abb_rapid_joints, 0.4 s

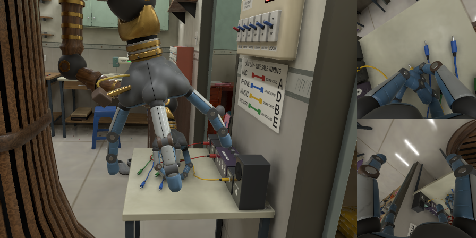R joints 106 76 -127 133 43 -63 -50, 398 -459 1048, 25 0 -97, 1 100 0, 195, tips 0 -110 179, 109 0 179, 0 109 179, -109 0 179. L joints 13 -9 -33 87 24 -67 33, 446 -76 787, 7 -50 -86, -94 -32 11, 2, tips 0 2 166, -27 0 110, 0 -20 165, 15 0 140. Torso joints 613. Base. Camera 356 -945 1248, 11 96 -26, 99 -10 4
T_ROB_R: MoveAbsJ [106.4,76.1,-127.5,132.7,43.4,-62.7,-49.7], vmax, fine, tool0;
T_ROB_R: g_MoveTo 195.4;
T_ROB_R: Set_thumb [0.0,-109.6,178.9];
T_ROB_R: Set_index [109.4,0.0,179.0];
T_ROB_R: Set_middle [0.0,109.4,179.0];
T_ROB_R: Set_ring [-109.4,0.0,179.0];
T_ROB_L: MoveAbsJ [13.5,-8.8,-33.4,87.3,24.2,-66.9,32.6], vmax, fine, tool0;
T_ROB_L: g_MoveTo 2.3;
T_ROB_L: Set_thumb [0.0,1.6,166.2];
T_ROB_L: Set_index [-26.8,0.0,110.2];
T_ROB_L: Set_middle [-0.4,-20.3,165.5];
T_ROB_L: Set_ring [14.8,-0.1,139.6];
Set_torso [613.0];
Set_base [0.0,0.0,0.0];

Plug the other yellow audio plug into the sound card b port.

T_ROB_R: MoveAbsJ [106.4,76.1,-127.4,132.7,43.4,-62.8,-49.7], vmax, fine, tool0;
T_ROB_L: MoveAbsJ [13.5,-8.7,-33.4,87.5,24.2,-67.2,32.8], vmax, fine, tool0;
T_ROB_L: g_MoveTo 0.0;
T_ROB_L: Set_thumb [0.0,-16.7,151.1];
T_ROB_L: Set_index [-25.7,0.0,113.7];
T_ROB_L: Set_middle [0.2,-3.3,154.0];
T_ROB_L: Set_ring [21.7,-0.1,127.7];
Set_base [0.1,0.0,0.0];
